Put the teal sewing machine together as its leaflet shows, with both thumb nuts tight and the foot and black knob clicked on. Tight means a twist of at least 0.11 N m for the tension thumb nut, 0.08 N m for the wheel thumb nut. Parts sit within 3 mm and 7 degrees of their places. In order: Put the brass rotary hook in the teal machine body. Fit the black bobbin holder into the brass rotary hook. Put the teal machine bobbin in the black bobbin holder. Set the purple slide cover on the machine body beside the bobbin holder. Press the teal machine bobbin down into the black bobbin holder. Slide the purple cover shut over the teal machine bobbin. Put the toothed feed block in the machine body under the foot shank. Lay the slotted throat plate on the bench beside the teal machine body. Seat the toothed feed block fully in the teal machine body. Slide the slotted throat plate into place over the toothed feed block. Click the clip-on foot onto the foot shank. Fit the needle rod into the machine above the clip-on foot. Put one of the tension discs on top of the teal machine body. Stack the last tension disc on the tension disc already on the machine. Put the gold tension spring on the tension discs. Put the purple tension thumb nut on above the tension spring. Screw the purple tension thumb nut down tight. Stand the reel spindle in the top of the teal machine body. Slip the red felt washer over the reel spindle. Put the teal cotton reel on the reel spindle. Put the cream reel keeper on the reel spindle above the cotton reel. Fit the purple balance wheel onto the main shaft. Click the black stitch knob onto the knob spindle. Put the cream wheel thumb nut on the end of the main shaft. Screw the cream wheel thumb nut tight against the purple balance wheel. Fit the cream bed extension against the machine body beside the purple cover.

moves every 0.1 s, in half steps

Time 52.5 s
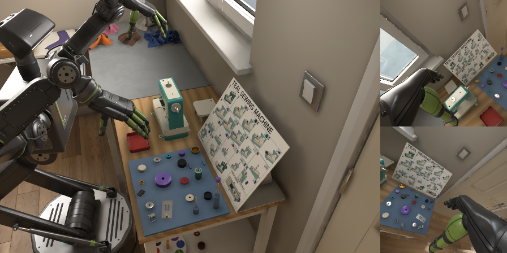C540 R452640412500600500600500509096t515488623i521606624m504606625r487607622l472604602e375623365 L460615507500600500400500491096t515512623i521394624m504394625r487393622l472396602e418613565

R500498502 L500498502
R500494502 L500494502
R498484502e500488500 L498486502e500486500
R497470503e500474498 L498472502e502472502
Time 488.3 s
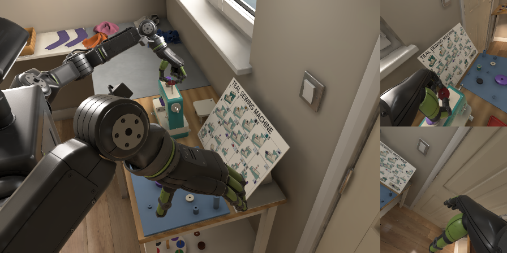C540 R501604328499600500596501530096t515488623i521606624m504606625r487607622l472604602e435587265 L479669515494596474402500522015t517475607i517434608m506455563r490457556l478458551e392647512

L498508498
L498508500
L498508500
L498508498
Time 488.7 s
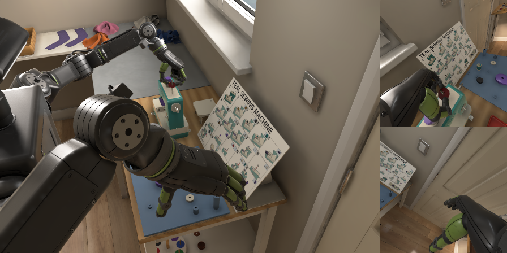C540 R501604328499600500596501530096t515488623i521606624m504606625r487607622l472604602e435587265 L479671515494596474402500522015t517474607i518434609m506455563r490457556l478458551e392647512

L498508498
L498508500
L498508500
L498508498
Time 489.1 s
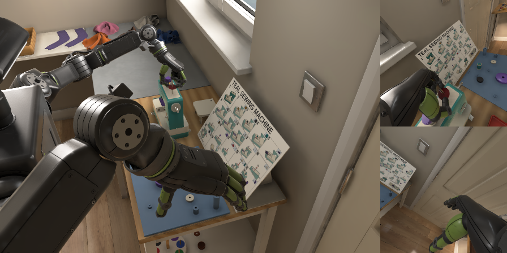C540 R501604328499600500596501530096t515488623i521606624m504606625r487607622l472604602e435587265 L479673515494596474402500522015t517474607i518434609m506455563r490457556l478458551e391648511

L498508498
L498508498
L498508500
L498508500
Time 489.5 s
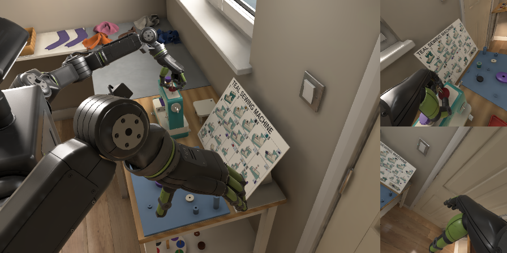C540 R501604328499600500596501530096t515488623i521606624m504606625r487607622l472604602e435587265 L479676515494596474402500522015t517474607i518434609m506455563r490457556l478458551e391649511

L498508500
L498508498
L498508498
L498508500
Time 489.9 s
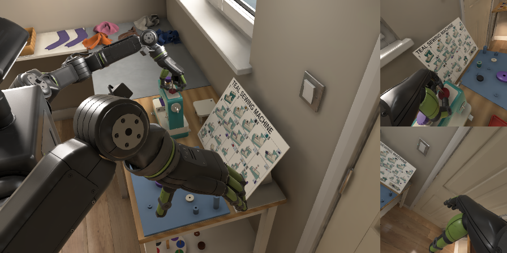C540 R501604328499600500596501530096t515488623i521606624m504606625r487607622l472604602e435587265 L479678515494596474402500522015t517474607i518434609m506455563r490457556l478458551e391650511

L498508500
L498508500
L498508498
L498508498
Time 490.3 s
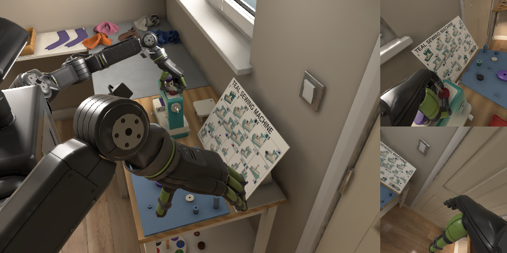C540 R501604328499600500596501530096t515488623i521606624m504606625r487607622l472604602e435587265 L479680515494596474402500522015t517474607i518434609m506455563r490457556l478458551e390650511

L498508500
L498506500
hold
hold
Lt500493497i501509496
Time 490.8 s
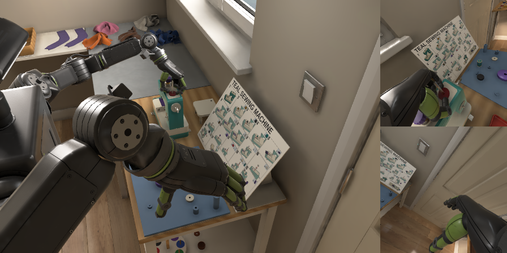C540 R500604327499600500596501530096t515488623i521606624m504606625r487607622l472604602e435587265 L479681515494596474402500522015t517474607i518434609m506455563r490457556l478458551e390651511

Lt500498499i500503499
Lt500501500i500499500
Lt500503500i500497500
Lt499506501i499494500
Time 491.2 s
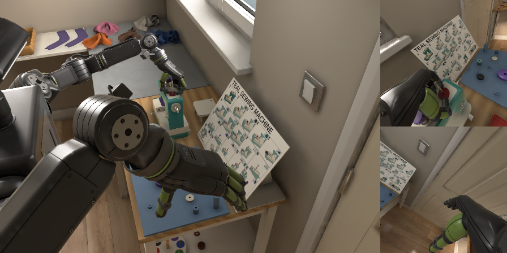C540 R501605327499600500596501530096t515488623i521606624m504606625r487607622l472604602e435587265 L479681515494596474402500522017t517476607i518432609m506455563r490457556l478458551e390651511

Lt499507500i499490499m500501505r500500503l500501503
Lm500502507r500501503
Li499494499m500502508r500502507l501502506
L498496498t500501499i500499499m500500506r500501504l500501503
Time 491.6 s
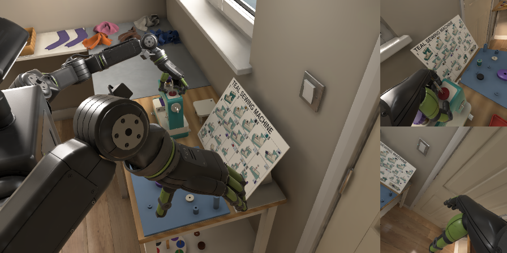C540 R501604327499600500596501530096t515488623i521606624m504606625r487607622l472604602e435587265 L479681515494596474402500522026t516482607i516423608m506457570r490459561l478460555e390651511

L498484498i500501500m500499504
L496466499500500498500i500502500m500499503r500500502l500500502
L491448502
L489440504498500500500t500499500r500500502
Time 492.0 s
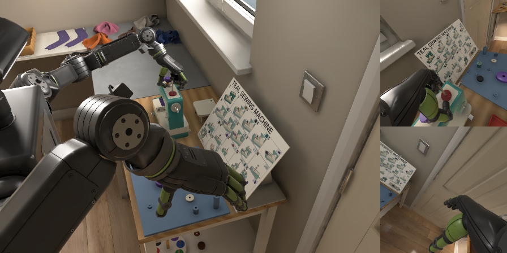C540 R501605328499600500596501530096t515488623i521606624m504606625r487607622l472604602e435587265 L478675515494596474402500522026t516482606i516425607m506456574r490459563l478461557e390649511

L494442501r500500502l501500502
L498452500r500500502
L498470498
Lr500501501
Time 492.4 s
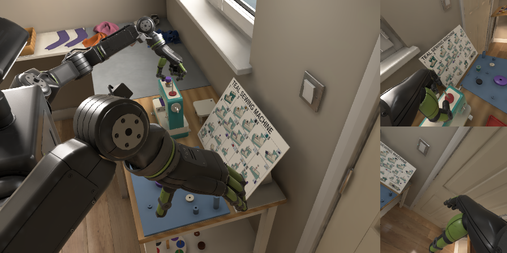C540 R501605327499600500596501530096t515488623i521606624m504606625r487607622l472604602e435587265 L478665515494596473402500522025t516481606i516425607m506456574r490459565l479461559e392646512

hold
L498498500
hold
Lt500502504i499497506
Lt501509513i498488514
Lt501520517i499477516
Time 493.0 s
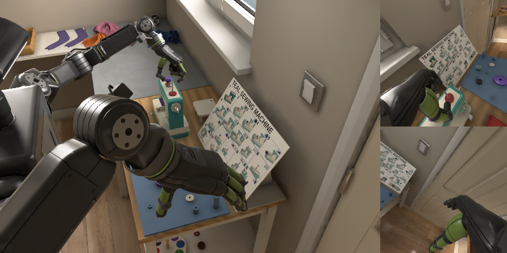C540 R501604328499600500596501530096t515488623i521606624m504606625r487607622l472604602e435587265 L478665515494596473402500522034t517486615i514417618m506456574r490460566l479461559e392646512

Lt499527513i500474510
Lt500521505
Lt499512500
Lt499505499
hold
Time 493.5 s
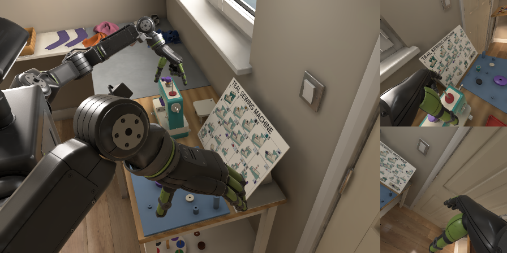C540 R501604328499600500596501530096t515488623i521606624m504606625r487607622l472604602e435587265 L478665515494596473402500522071t516512623i515395624m506456574r490460566l479461559e392646512

hold
L505484485498500502500t500492501i500515502e506492501
L515474468t500489501i500518502
L526484444498500500500t500488501i500516501
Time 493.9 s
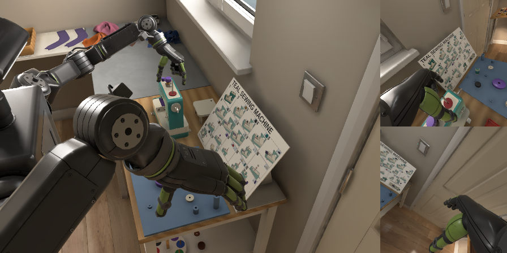C540 R501604328499600500596501530096t515488623i521606624m504606625r487607622l472604602e435587265 L480662511494596472402500522055t515503624i515410626m506456574r490460566l479461559e393645512

L537506422496500499500t500488500i500512500
L539526412496500501500t500488500i500512500
L537538414t500487500i500510500
L535546415t500488500i500505500
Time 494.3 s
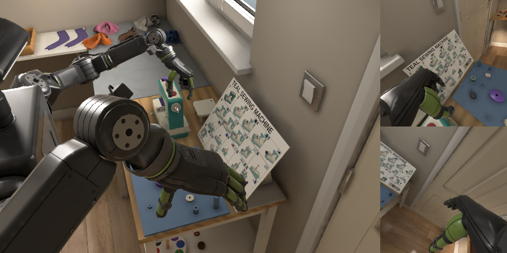C540 R501605327499600500596501530096t515488623i521606624m504606625r487607622l472604602e435587265 L488668494493595470402500522037t515491624i515422625m506456574r490460566l479461559e398650510

L532550419498500500500t500498500i500502500
L529554420t500494500i501508499m500500498r500499499l500500499
L529556422498500500500t500497500i500501500m500500501r500499500l500500501
L529560424m500500501
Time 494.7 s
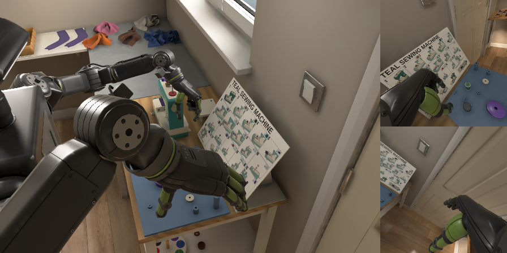C540 R501605327499600500596501530096t515488623i521606624m504606625r487607622l472604602e435587265 L496681475492595469403500522026t515483624i516426625m506456574r490459565l479461559e404658506

L528562426498498500500m500500501r500500501
L526564428
L523566429498500500500
L522570435
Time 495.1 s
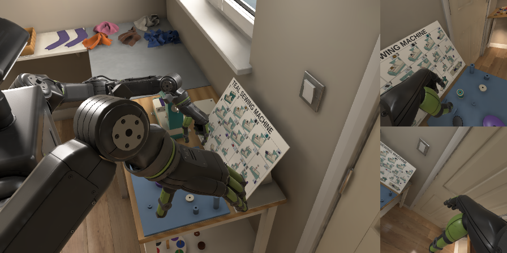C540 R501605327499600500596501530096t515488623i521606624m504606625r487607622l472604602e435587265 L502696459492594467402500522027t515483624i515424625m506456574r490459566l479461560e409666499

L520570445
L512560464
L504544480
L499524494
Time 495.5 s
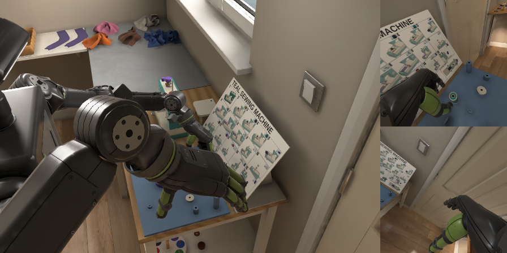C540 R501605327499600500596501530096t515488623i521606624m504606625r487607622l472604602e435587265 L504708452492594467402499522027t515482624i515424625m506456574r490459566l479461560e412672493

hold
hold
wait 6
L500498502
hold
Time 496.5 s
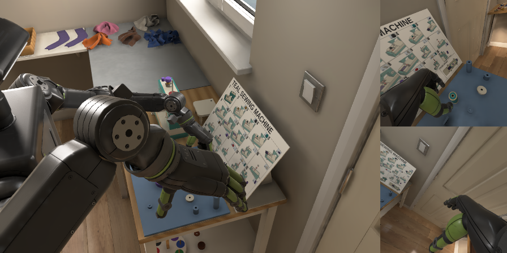C540 R501605327499600500596501530096t515488623i521606624m504606625r487607622l472604602e435587265 L504708452493594467402500522027t515482624i515424625m506456574r490459566l479461560e412673493

hold
hold
L496510491
L494526482e497508495
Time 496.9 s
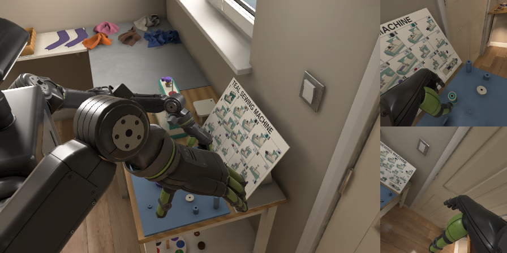C540 R501605327499600500596501530096t515488623i521606624m504606625r487607622l472604602e435587265 L504710451493594467402500522027t515482624i515424625m506456574r490459566l479461560e412673493

L494538482
L494542489
L497536493
L498524498498500500500
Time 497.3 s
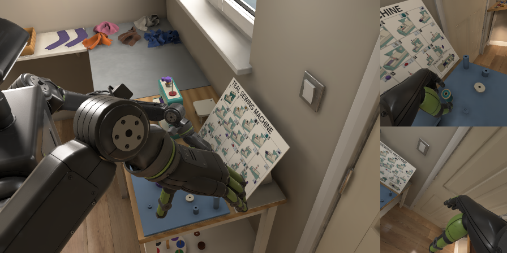C540 R501605327499600500596501530096t515488623i521606624m504606625r487607622l472604602e435587265 L504718448492594467402500522027t515482624i515424625m506456574r490459566l479461560e411676491

L498510500
L498502502500500500500
hold
Lt500495500i500505500
hold
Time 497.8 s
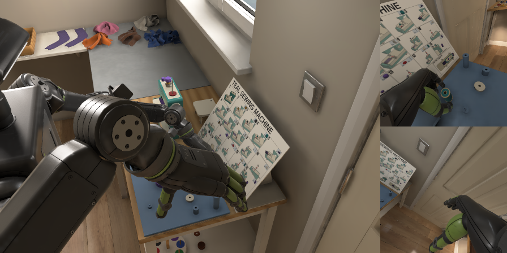C540 R501605327499600500596501530096t515488623i521606624m504606625r487607622l472604602e435587265 L504720448492594467402500522026t515482624i515425625m506456574r490459566l479461560e411676490

Lt500495500i500505500
Lt500496500i500505500
Lt500496500i500505500
Lt500496500i500505500
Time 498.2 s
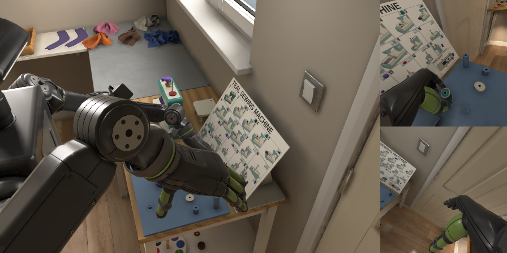C540 R501605327499600500596501530096t515488623i521606624m504606625r487607622l472604602e435587265 L504719448492594467402500522016t515475625i515432626m506457574r490459566l479461560e411676490

Lt500495500i500505500
Lt500495500i500505500
Lt500495500i500506500
Lt500497499i500504499
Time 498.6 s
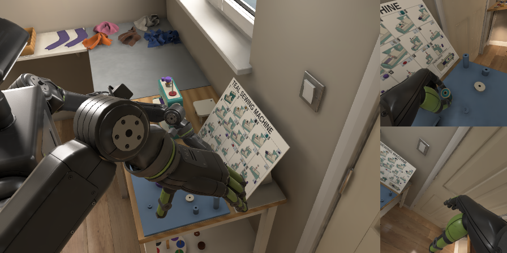C540 R501605327499600500596501530096t515488623i521606624m504606625r487607622l472604602e435587265 L504719448492594467402500522011t516472625i515435626m506457574r490459566l479461560e411676490

Lt500492497i501509497m500500498r500500498l500500498
Lt501487496i502513495m500500497r500500497
Lt501485496i502514496m500500497l501500497
Lm500500497r500500497
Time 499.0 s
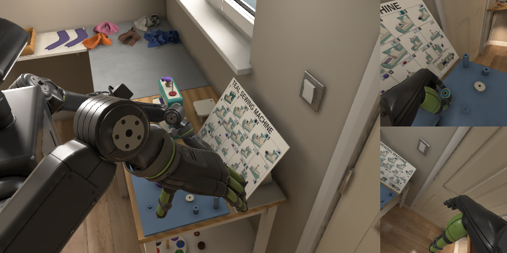C540 R501605327499600500596501530096t515488623i521606624m504606625r487607622l472604602e435587265 L504720448492594467402500522010t515472624i515437625m506456571r490459563l479461558e411676490

Li502513496m500500497r500500497l501499497
Lm500500497
Lm500500497r500500497l500500498
L498494500m500500497r500500497l500500498
